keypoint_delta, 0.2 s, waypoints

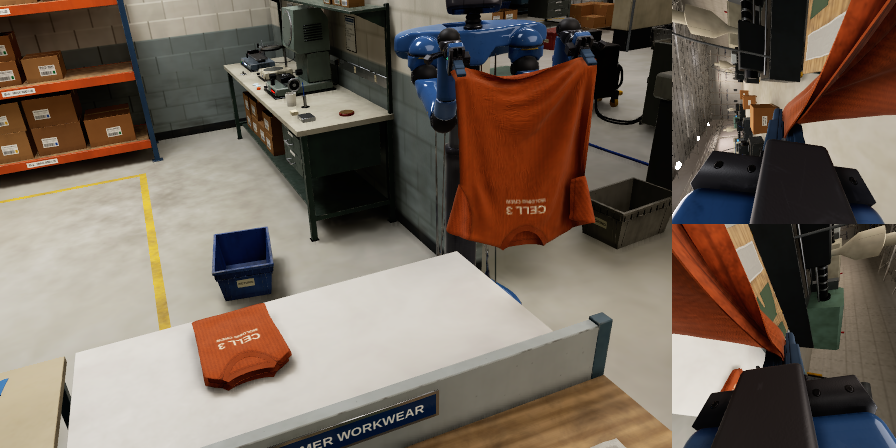R 370 411 1821, 1 38 -93, 1 -93 -38, 7. L 784 410 1826, 1 37 -93, -1 93 37, 7. Base. Camera 2022, -4 45 89, 100 8 0

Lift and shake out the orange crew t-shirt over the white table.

R500500500500493498500506503 L500500500500493498500506503 B500500500
